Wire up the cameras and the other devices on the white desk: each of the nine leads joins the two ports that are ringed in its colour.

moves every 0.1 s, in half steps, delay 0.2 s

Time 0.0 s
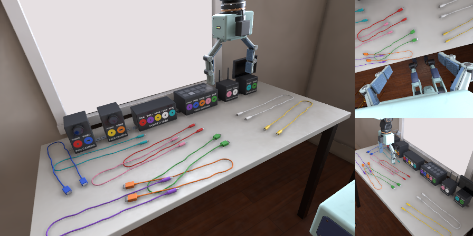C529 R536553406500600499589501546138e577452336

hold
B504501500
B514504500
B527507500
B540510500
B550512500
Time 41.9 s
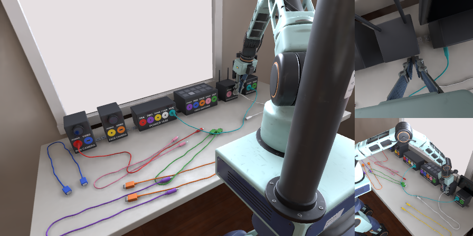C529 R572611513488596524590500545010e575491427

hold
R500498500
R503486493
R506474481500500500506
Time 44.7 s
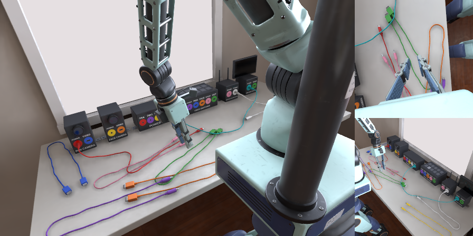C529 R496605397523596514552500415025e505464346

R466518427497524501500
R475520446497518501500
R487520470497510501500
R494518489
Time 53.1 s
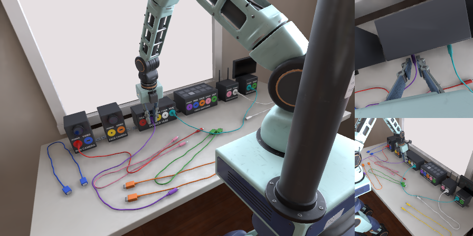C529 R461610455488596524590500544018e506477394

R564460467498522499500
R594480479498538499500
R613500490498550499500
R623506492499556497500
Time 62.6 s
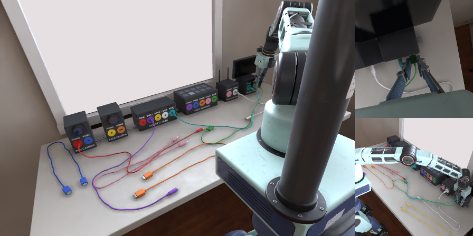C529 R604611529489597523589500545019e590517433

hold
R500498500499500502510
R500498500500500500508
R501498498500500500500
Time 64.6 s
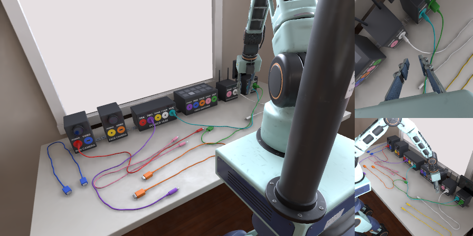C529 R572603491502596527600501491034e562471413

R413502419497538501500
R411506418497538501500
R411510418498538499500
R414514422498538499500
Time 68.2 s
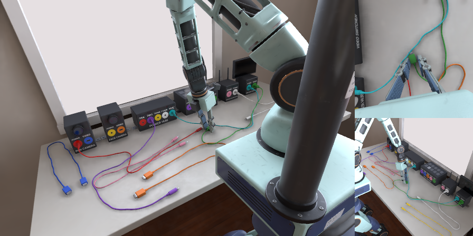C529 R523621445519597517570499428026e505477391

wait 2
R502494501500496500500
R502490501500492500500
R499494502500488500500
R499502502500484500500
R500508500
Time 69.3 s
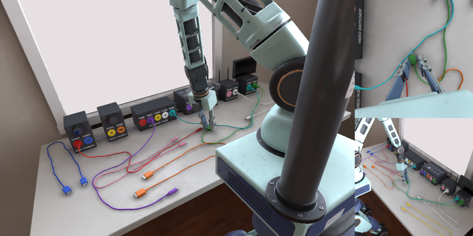C529 R524621445517597519577499436026e507475392

R500504500501500498474
hold
hold
hold
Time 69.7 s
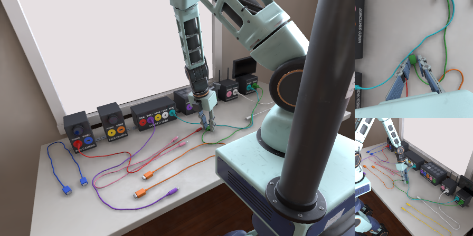C529 R524621445517597519577499436025e507475392

hold
hold
hold
hold
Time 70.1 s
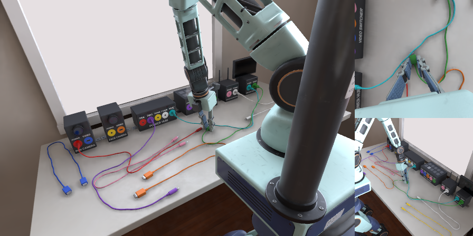C529 R523621445517597519577499436019e507476392

R494496489
R488486482
R488454488500498500500
R499426502500490500500
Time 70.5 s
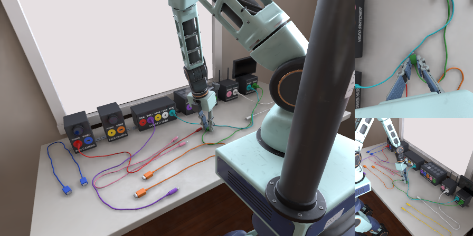C529 R523620444517597519577499436019e506475391

R518418534500472500500
R536428568500452500500
R546452587500440500500
R551474594500434500500e593488562
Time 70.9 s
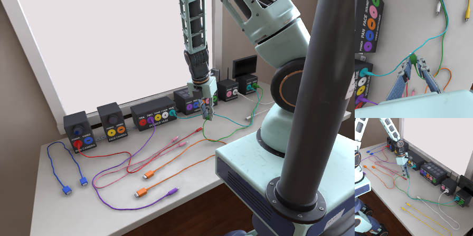C529 R524605448514597522586499449019e513466383

R551492594500432500500e586502567
R551498594500432500500e589512571
R553500594502432501500e597518568
R550502591503436503500e601526563
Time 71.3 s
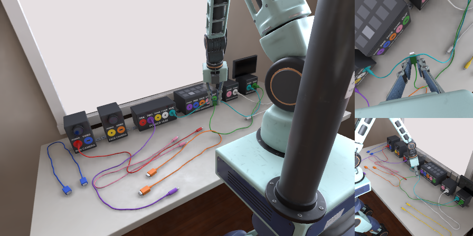C529 R535600468502597525600499496019e533463395

R539518577501446503500e584538562
R524536565502462501500
R507548544503480499500
R493546527
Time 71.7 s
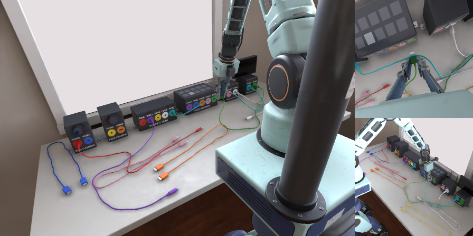C529 R544603487489597523592501540019e553469410

R488528517
R490510513
R496502509
hold
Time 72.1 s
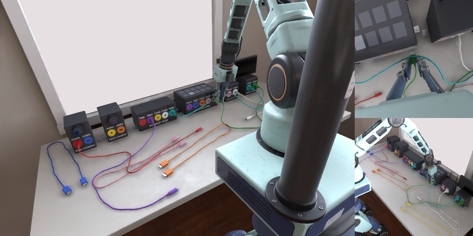C529 R543611493488597523590500544019e555477418

hold
hold
R502514494
R506530485500498500500
R519542465
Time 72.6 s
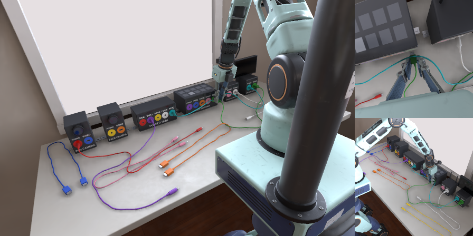C529 R543611493489596524590500544019e555478419

R530542445
R530526441
R528510445
R519500460
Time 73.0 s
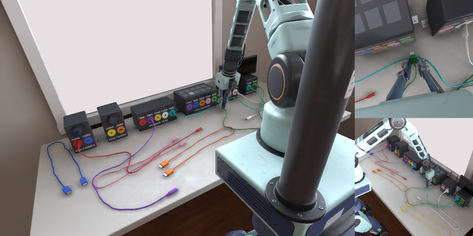C529 R547619486488596524589500545019e559479420

R512500477
R506500492
R502500496
hold
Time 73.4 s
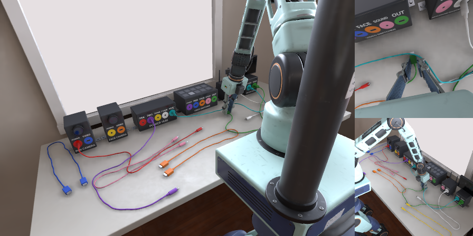C529 R551620477488596524589500545019e565476417

R501500498
hold
hold
R500504500
R500508500500500500515
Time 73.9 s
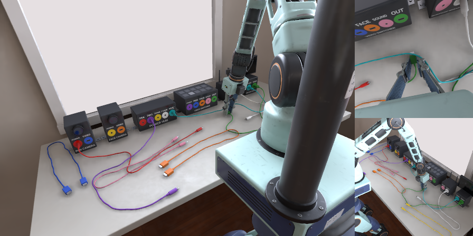C529 R552620477488596524589500545019e565476417

hold
hold
hold
R500498500
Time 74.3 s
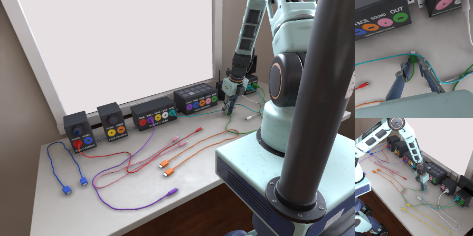C529 R552621477488596524589500545029e565477418

R500484500
R501466498
R502448496
R502440496
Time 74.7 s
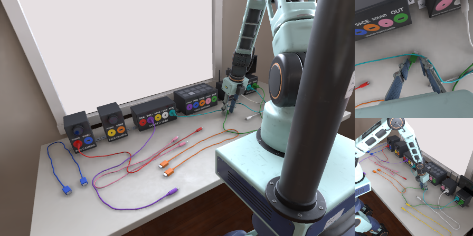C529 R552620477488596524589500545034e565476417

R501452498
R501474498
R502488501
hold
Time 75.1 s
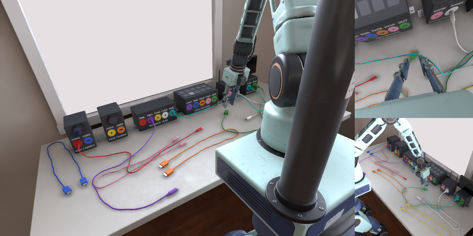C529 R552608476488596524589500545034e563469409

hold
R500500500
hold
hold
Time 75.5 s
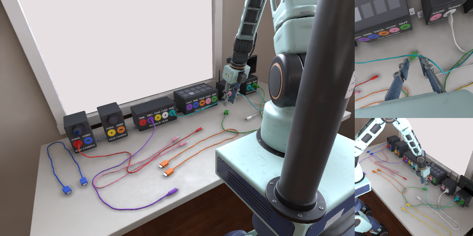C529 R552607476488596524589500545034e563468408

R501498498496504498500
R501492494489510495500
R498484490482520492500
R498478488473528491500
R500476485470534489500
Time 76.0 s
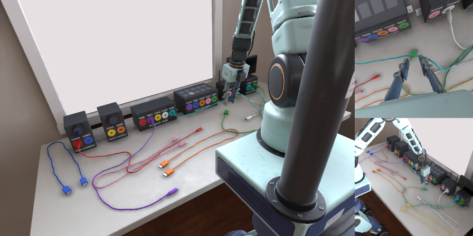C529 R552605475491598519592500540034e560467408

R501476483467536490500
R498474484466534492500
R500476485469530496500
R499482487475526498500
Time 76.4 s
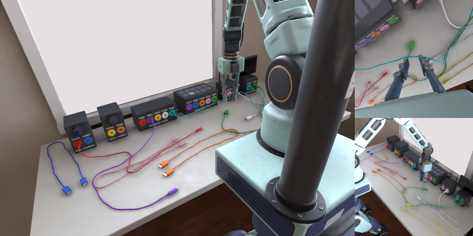C529 R552600471500600496599501516034e548469410

R500486489479520498500
R501490494487514499500
R499496497493508501500
R501498498496504500500
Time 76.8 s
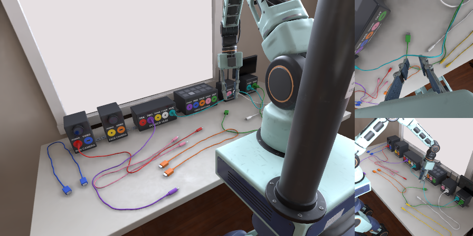C529 R552596469500598478600500498034e546474414

hold
hold
R501488509504504500500
R501476522511510500500
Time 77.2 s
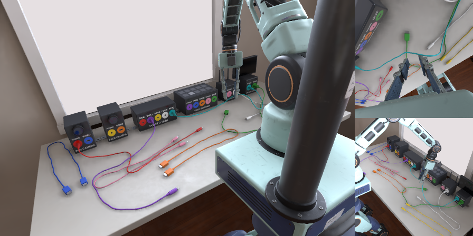C529 R552595469499597476600500495034e546475415

R503476545522522499500
R504486567535532495500
R505504576541536491500
R504522567541534489500
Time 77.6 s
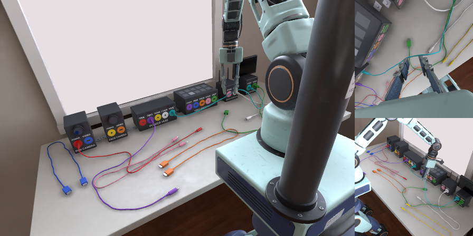C529 R552591476498599488598500482034e546473413

R500552535533522488500
R495574502525508491500
R494574489518502493500
R495560487513500495500
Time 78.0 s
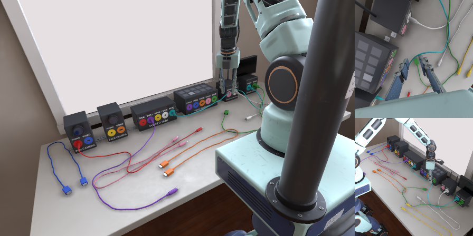C529 R553599487506599514593500463034e541472411

R495540491508500497500
R496524494505500498500
R500512496
R501506498
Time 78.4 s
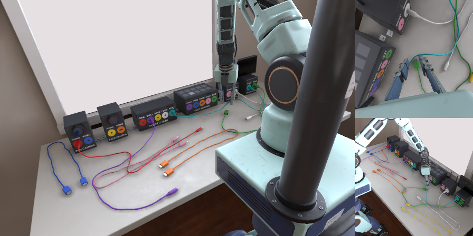C529 R552611485509597523593500462034e537475413

hold
hold
hold
R500488489495500502500
R500476474489500504500
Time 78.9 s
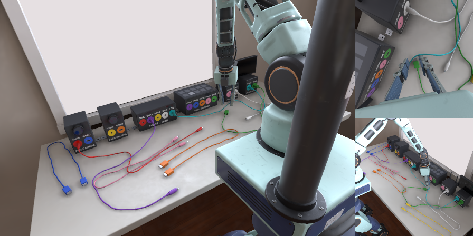C529 R552612484510597523593500462034e536476413

R507468449482498507500
R514468426474496511500
R521480409474496511500
R526492403475496509500
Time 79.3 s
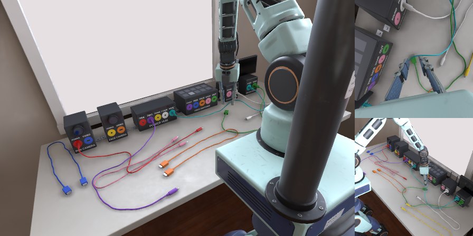C529 R552607478506599516593500463034e539472410

R526498403475494509500
R526498409476494509500
R524498419480496507500
R519498436483496504500
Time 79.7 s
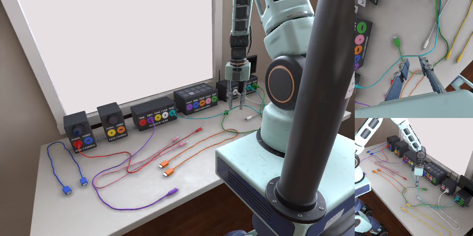C529 R557604458499600498594500466034e548466405

R513500455488498503500
R507500475492500503500
R503500488496500500500
R502500496
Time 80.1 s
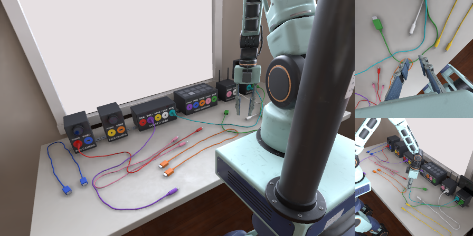C529 R561604443495599486595501469034e552464403

hold
hold
hold
R494498513503500499500
R490496528508500497500
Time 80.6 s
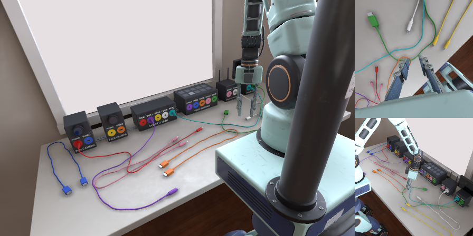C529 R562604442494599484595500469034e552464403

R483496556518502494500
R474494580525504491500
R469496598531504489500
R466500605533504488500
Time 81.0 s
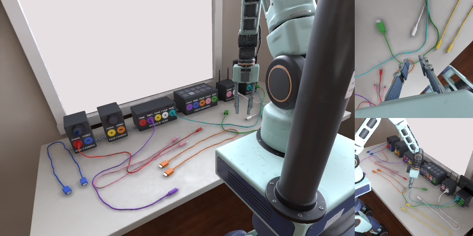C529 R560603448497600491595500468034e550464403

R468510600533504490500
R474522582527504492500
R481530559520502493500
R487534540515502496500
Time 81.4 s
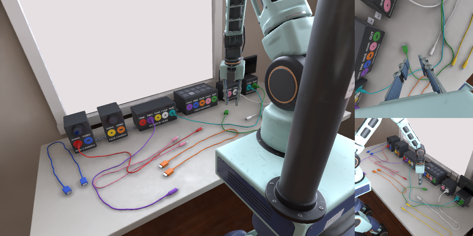C529 R553604470505599513594500465034e542467405

R494528519
R499518506
R501508503
R500504500
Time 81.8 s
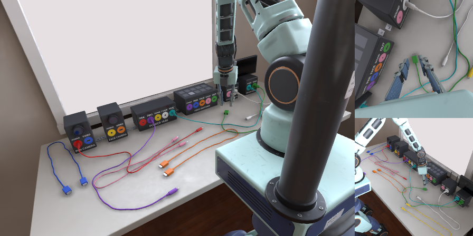C529 R550611480509597524593500463034e536473410

hold
hold
R498512495
R497526492498502499500
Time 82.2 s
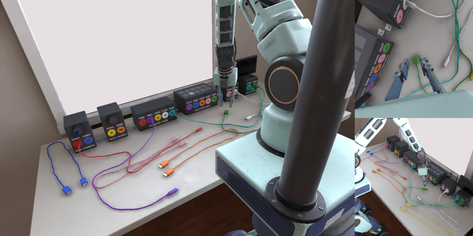C529 R550612480509597524593500464034e536474411

R498538490
R499540493500502500500
R500532496500502500500
R499520497
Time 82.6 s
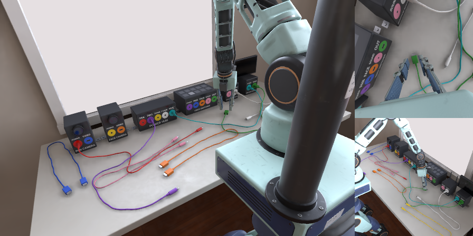C529 R549617479510597523593500463034e535477413

R498510499
R500508500500500500466
hold
hold
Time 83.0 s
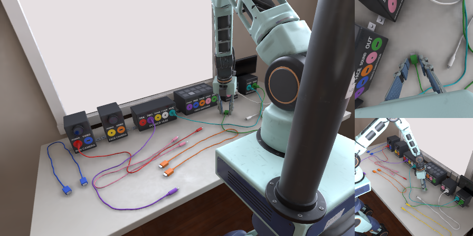C529 R549621478510597523592500462034e535479416

hold
hold
hold
hold
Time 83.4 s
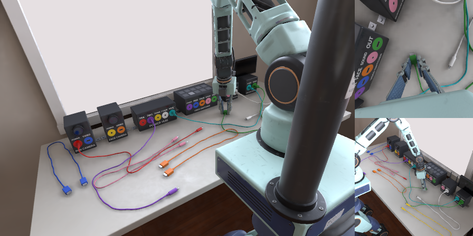C529 R549621478510597523593500462019e535479416

hold
R505494498
R505478498
R499446502500496500500
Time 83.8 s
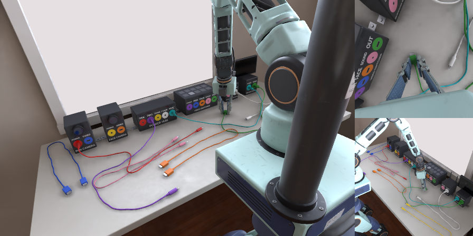C529 R549621478510597523593500462019e535479416

R498422506500488500500
R497416512500468500500
R494424519500450500500
R494456524500440500500e559478490
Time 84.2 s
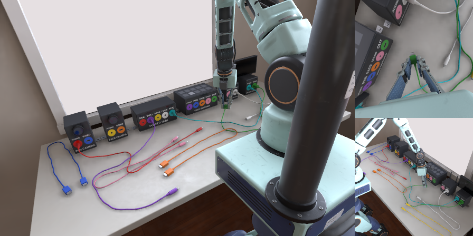C529 R549611479509597524594500466019e536473410

R492486525500438500500e561496511
R492500525500438500500e566506519
R492504523499440502500e564512523
R490522524501452503500
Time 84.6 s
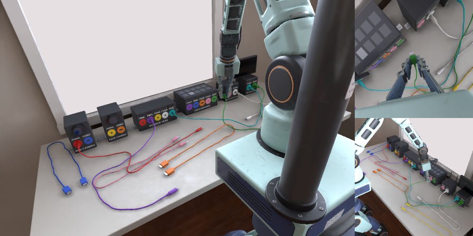C529 R547600483498597525600500508019e549467407

R489544526502468501500
R487550525500484500500
R489542521
R491524516
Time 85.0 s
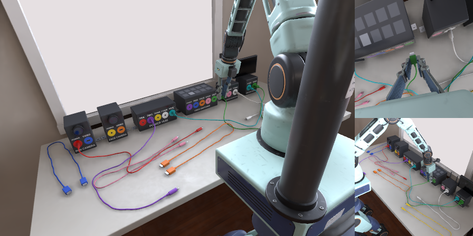C529 R545605489489597523590500543019e559472414

R493510512
R496502509
R498500504
hold
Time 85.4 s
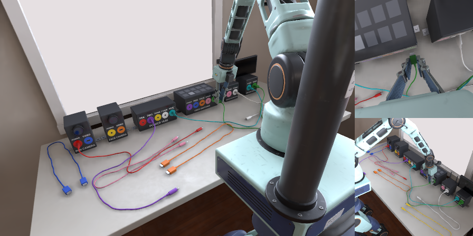C529 R543611493488597522590500544019e558478419

hold
R496500505
R494500508
R496502509
